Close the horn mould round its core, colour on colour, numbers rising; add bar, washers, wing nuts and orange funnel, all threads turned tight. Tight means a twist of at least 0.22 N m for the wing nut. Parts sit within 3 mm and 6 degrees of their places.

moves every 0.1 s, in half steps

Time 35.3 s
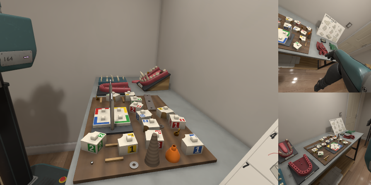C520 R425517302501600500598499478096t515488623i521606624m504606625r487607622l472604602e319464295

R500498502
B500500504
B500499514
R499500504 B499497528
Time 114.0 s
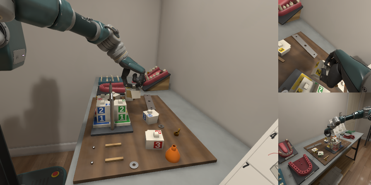C520 R501550394501600501596498527004t518532607i518559608m507545563r490542556l478542551e440485314

R415474497500510502500
R434488498498508502500
R458514500
R478536501500502502500
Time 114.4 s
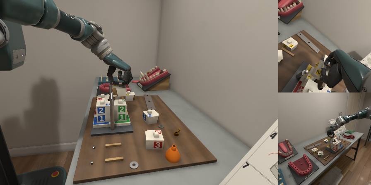C520 R486550393501600501598499521005t518532607i518559608m507545563r490542556l478542551e436485310

R490542500
R496530501
R496514501
hold
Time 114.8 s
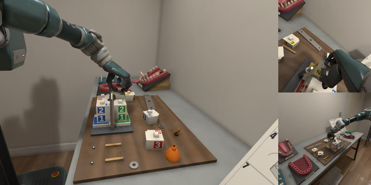C520 R486556393500600501598500521005t518532607i518559608m507545563r490542556l478542551e437487310

hold
hold
hold
R498510498500498500500
R497522493500496500500
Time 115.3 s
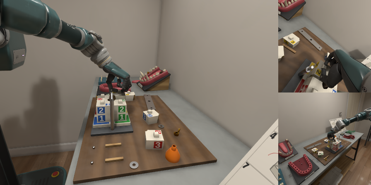C520 R486557392500600501598500522005t518532607i518559608m507545563r490542556l478542551e437488310

R497524493e497506495
R496520497e500500500
R498510502
hold
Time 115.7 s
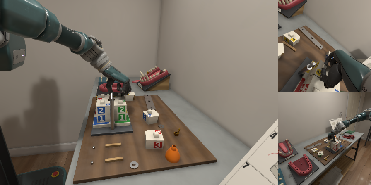C520 R486560392500600501597499523005t518532607i518559608m507545563r490542556l478542551e437488310

hold
Rt500503498i501495498
Rt500500501i500499500
R496502499t500499500i500501500
R496498499t500498500i500502500
R498482500t500497501i500503500
R506468499t500496501i500503500
R525472496498496500500t499495500i499507500m500499504r500500503l500499503
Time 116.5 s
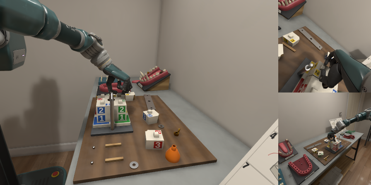C520 R486557391500600501597500523010t518529608i518562608m507545563r490542556l478542551e436488309

R548488491500492500500t499497499i499505500m500498507r500499504
R571510486500488500500m500498507r501497505l501498506
R586528483500486500500m500500506r500499505
R590538483500486498500m500501504r500500504l500500503e521520519
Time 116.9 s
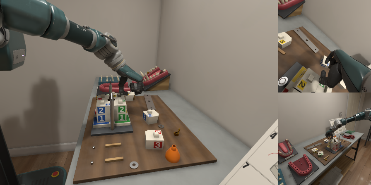C520 R501559388500600500595500531014t517526607i517567608m507543571r490540562l478539557e438488311

R588538483500486498500m499501503r500501503l500500502e525522524
R571534485500488498500r500500502
R552530490500492498500m500500501r500500502
R529528496l501500501
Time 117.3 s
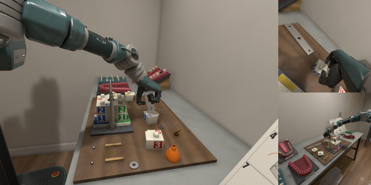C520 R517567385500600500592500539014t517526607i517567608m506544574r490540565l478539559e443492316

R510524500500498498500
R500514500
hold
hold
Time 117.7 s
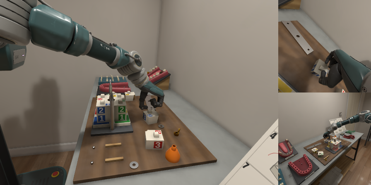C520 R519570385501600500592499539014t517526607i517567608m506544574r490540566l479539559e444494317

hold
hold
R496510501t501505500i501494500
R493520503
R495522503i500494500
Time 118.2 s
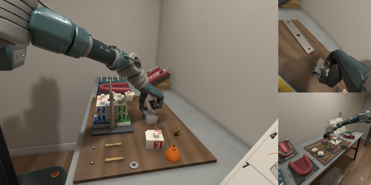C520 R519572385501600500592499540009t518529607i518563608m506544574r490540566l479539559e444494317

R498518502t500502500i501494500
R498510500i501494500
Rt499502500i500499500
R496500501500500502500t500501499i500498498
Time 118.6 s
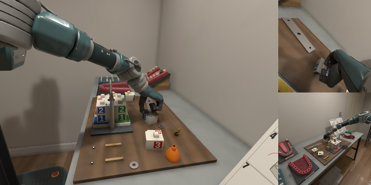C520 R519575385501600500592499540005t518531607i519558609m506544574r490540566l479539559e445495318

Rt501504497i501495496m500500497r500500497l500500498
Rt501506496i502492495
Ri501493496m500500497r500500497l501500497
R498496502t500505497m500500497r500500497
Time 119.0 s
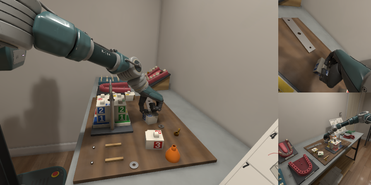C520 R519575385500600500592500540004t518532606i519559608m507544571r490540563l479539557e445495318

R498482502m500500497l501501498
R496460499500498498500m500500497r500500497l500500498
R490428498500494498500e484472483
R482406497500488500500i502492496m500500497r500501497l500500498
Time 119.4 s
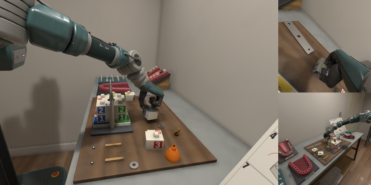C520 R518567385501600501591499541004t518533606i518559608m507544567r490540560l479540554e443492316

R467404493500474500500
R449418488500462500500m500500497r500501497l500501498
R438442484500452500500
R430460483500444502500
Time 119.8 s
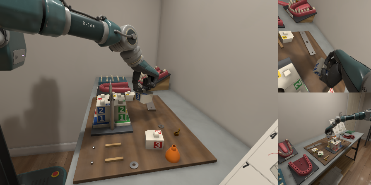C520 R509550382501600501577499563004t518533606i519559608m507544564r490541557l479541552e434490306

R428470481500440502500m500501498r500501499l500501499
R426474481500440500500
R424478482500440500500
R426478483500440502500e473506480
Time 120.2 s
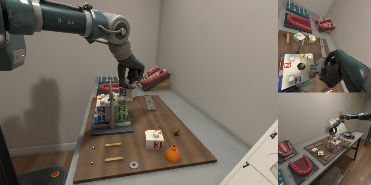C520 R493544377501600500543499590004t518533606i519559608m507545562r490542556l478542551e426494299

R426476481500440502500
R428476481500440500500
R432482484500446502500
R442490485500452502500
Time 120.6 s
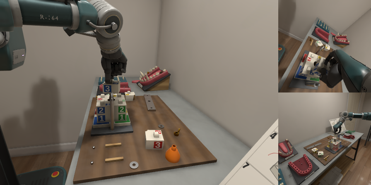C520 R479539373501600501501499600004t518533606i519559608m507545562r490542556l478542551e421495295

R455514489500464502500
R467536493498474502500
R480540497498486502500
R492530499
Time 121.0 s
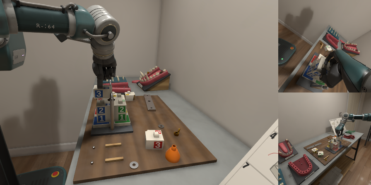C520 R472545371501600500481500598004t518533606i519560608m507545562r490542556l478542551e420497294

R498514500
hold
R498498502
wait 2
R501508508500502500500
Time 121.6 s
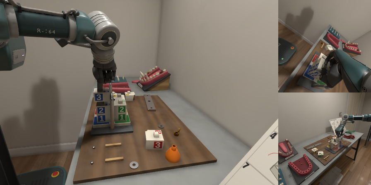C520 R472547371500600500481500598004t518533606i519560608m507545562r490542556l478542551e420497294

R502520512500506500500
R502524510
R499520506
R498512502
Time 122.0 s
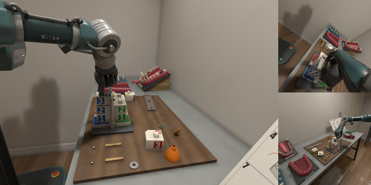C520 R473551373500600500483500599004t518533606i519560608m507545562r490542556l478542551e421498295

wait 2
Rt500502499i500496498
Rt499500500i500499500
R498498502t500499500i500501500
R498494502t500498500i500502500
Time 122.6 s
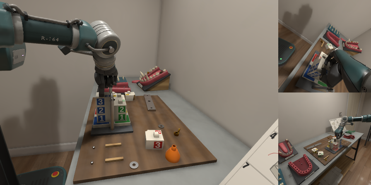C520 R473552373500600500483500599005t518532606i519560608m507545562r490542556l478542551e421498295

R498482502t500497500i500503500
R497466506t500497500i500503500
R496450524500506498500t499495501i499506500m500499504r500499504l500499501
R495444544500514498500t499497500m500499506l501498505e514480512
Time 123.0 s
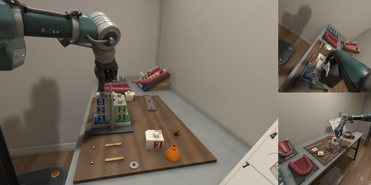C520 R473546375501600500485500599011t518528606i519564608m507544563r490542557l478541551e421497295

R496464566500520500500m500500506r500497504l500499504e524476518
R496488582500524500500m500500506r500499505l500499503e533478525
R496504594500528500500m500500506l500500502
R497506601502532500500i499500499r500501503
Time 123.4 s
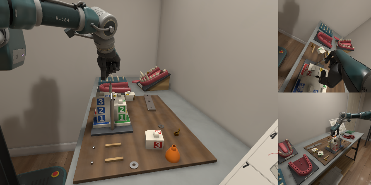C520 R472541391500600500502500600014t517527606i518568608m507544572r490540563l478540556e428491301

R494508604502532500500r500500502l500500502
R494508604500532498500r500500502e552466558
R496508605500532498500l500500502e554460571
R496510605502532498500l501499502e553462579
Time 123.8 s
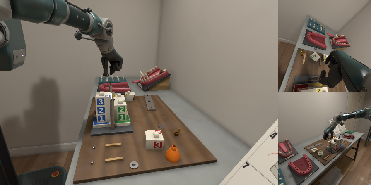C520 R472543414500600500526500597014t517527606i517568607m507544574r491540566l478540558e440484314

R495524600502532498500
R496542592500530498500
R497566574500524498500
R498584554500516500500
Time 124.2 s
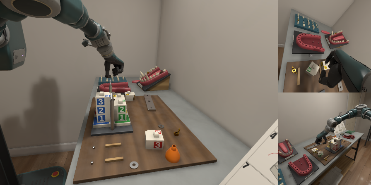C520 R471552434500600500545500589014t517527606i517568607m507544574r491540566l479539560e451481333

R497584530502510500500e526540542
R498574512e516542525
R498554502500502498500e509532507
R498534502
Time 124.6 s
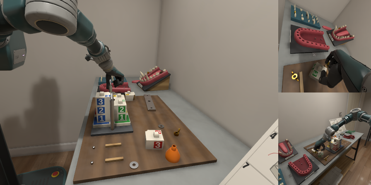C520 R471568438500600501549500587014t517527606i517568607m507544574r491540566l479539560e455488340

R498514502
R498504502
hold
hold
hold
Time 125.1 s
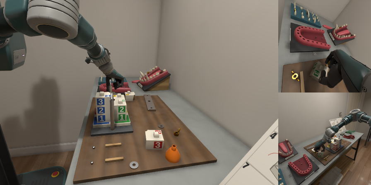C520 R471570438500600501550499587014t517527606i517568607m507544574r491540566l479539560e455490340

R498510500t500505500i500495500
R498520500
R496522499
R496518501i500495500
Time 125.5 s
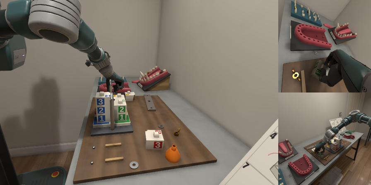C520 R471574438500600500549499587007t517531606i518563607m507544574r491540566l479539560e456492341

R498510502t500501500
Rt500502500i500495500
Rt500498500i500499500
Rt500501499i500497499r500500499l500501499
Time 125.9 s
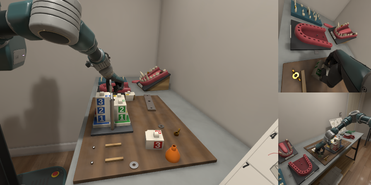C520 R471575438500600501550499587006t517531606i518560608m507544574r491540566l479539560e456493341

Rt501505497i501495497m500500497r500500497l500500497
Rt501507497i501494496l501500497
R496496501m500500497r500500497l501500497
R496480501t501507497i502492496m500500497r500500497l501501497
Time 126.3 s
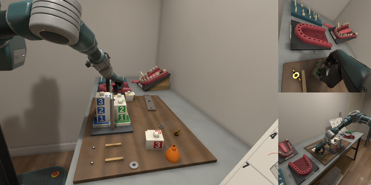C520 R471575438500600500550500587004t518533606i518560608m507544570r491540562l479539556e456493341

R498458500m500500497
R498426498500502500500t500507497m500500497r499500497l500500498e489454490
R499398494500508500500i501492496m500500497r499500497l500500498e482438483
R502386486500518500500e477440476
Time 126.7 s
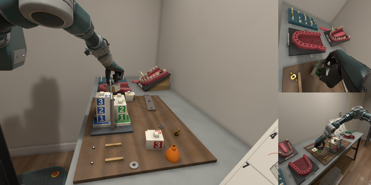C520 R472557436500600501553499585004t518533606i519559608m507544566r490540559l479540553e453484338

R504392476500528500500m500500497r500501498l500501498e474448470
R507406465500540500500e474458472
R511426455498552500500e476466472
R514446448498560500500m500501498r500501499l500501499e479474477
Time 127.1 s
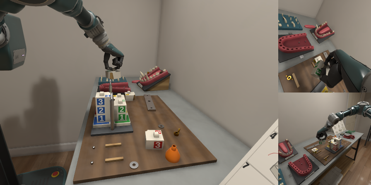C520 R474538428500600501578499563004t518533606i519559608m507544564r490541557l479541552e448474331

R515464444500566500500e482478483
R515478440500568500500e486482488
R516484438498570500500r500501499e491486495
R515488440498570500500e494488499
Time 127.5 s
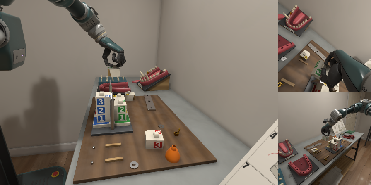C520 R477534414500600501599500516004t518533606i519559608m507545562r490542556l478542551e444470328

R515488440498570500500e496488501
R515486440498570500500e497488504
R515488440498570500500e499490506
R515488440498570500500e499492506
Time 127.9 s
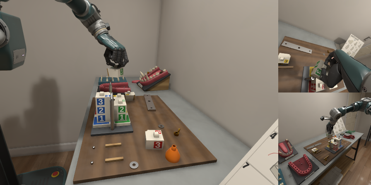C520 R481531401500600502594500465004t518533606i519559608m507545562r490542556l478542551e444468329

R518486438498570500500e499494504
R518486438498570500500e501496506
R515488440498570500500e502498502
R515490440500570500500e502502502
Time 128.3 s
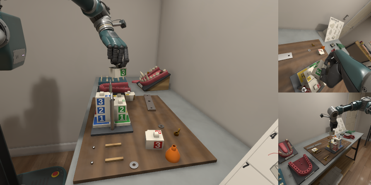C520 R485528387501600501563501423004t518533606i519559608m507545562r490542556l478542551e443466329

R515496440500568500500e502506500
R515522444498562502500e508516501
R511550453498554502500e514528500
R506570471498536500500e516532502
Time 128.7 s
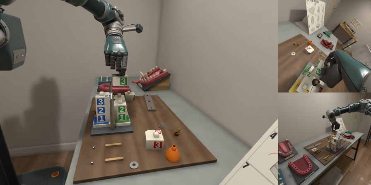C520 R489536376500600501524501403004t518533606i519559608m507545562r490542556l478542551e445470329

R502574486498516498500e516534502
R498558498500504500500e512526502
R496538501e508514503
R496516501500500500500
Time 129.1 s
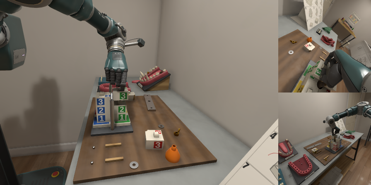C520 R489547375500600501520501402004t518533606i519559608m507545562r490542556l478542551e447475330

hold
hold
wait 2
R493508505500498500500
R488520510
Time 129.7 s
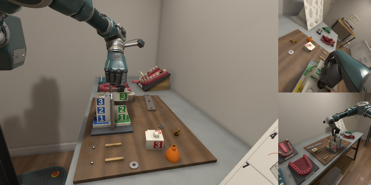C520 R489548375500600501521501402004t518533606i519559608m507545562r490542556l478542551e448475330

R489524508500498498500
R493520505
R496512501
hold
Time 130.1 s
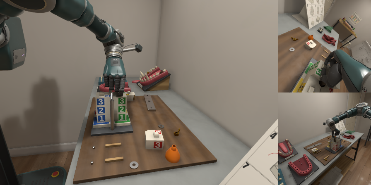C520 R488552376501600501522501402004t518533606i519560608m507545562r490542556l478542551e449477331

hold
Rt500503498i501496498
R498500502t500500501i500499500
Rt500499500i500501500
R498496502t500498500i500502500
R498482500t500497501i500502500
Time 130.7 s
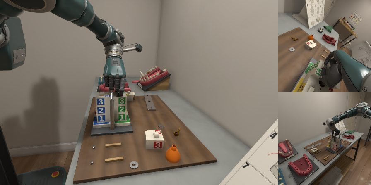C520 R488552376501600501522501402007t518531606i519562608m507545562r490542556l478542551e449477331

R503468494t500497500i500503500
R517474480500504500500t500495501i499506500m500499504r500499504l500500502
R536492465500506500500t500497499m500499506l500499503
R552518451500508500500t499498500m500500506r500499507l501498506
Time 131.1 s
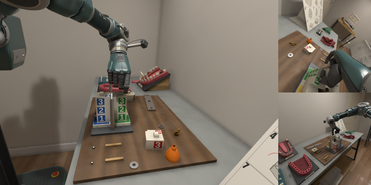C520 R492548372501600501519501402013t518527607i518567608m507544566r490541559l478541553e447476328

R561536443500510500500m499500506e503520494
R568546436500512500500m499500506r500500504l500500503e506524499
R571548434498512498500l500500502
R569548434498512498500r500500502l500500502e514546504
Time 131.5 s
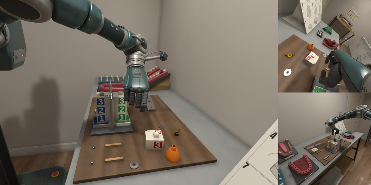C520 R509559356500600501510501400014t517526607i518568608m506544574r490541565l479540558e449482328

R564546439500510498500e513548506
R553540447500508498500
R538534463498506498500l500499501
R521530481498504498500e509534509
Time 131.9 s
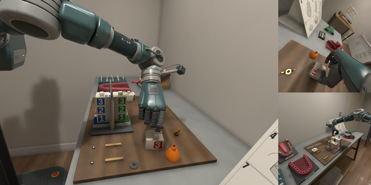C520 R520567346501600500504500400014t517526607i518568608m506544574r490541566l479539560e451490330

R507524495500502498500e506532503
R498514498
hold
hold
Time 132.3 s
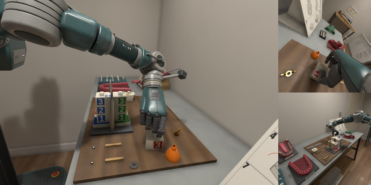C520 R521570345501600501503501400014t517526607i518568608m506544574r490541566l478539560e452494330

hold
hold
R497510504t500505500i500494500
R497520506
R497522504i500494500
